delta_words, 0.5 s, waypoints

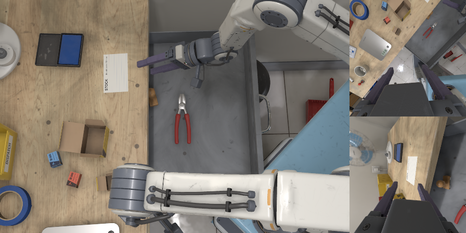R -120 1061 426, -87 49 -4, 49 87 1, 56. L -77 787 37, 0 100 0, 70 0 72, 80. Camera 1292, -4 97 25, 100 4 0

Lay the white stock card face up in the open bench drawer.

R left 111 down 9 away 5 tipaway 1 cw 1 L right 0
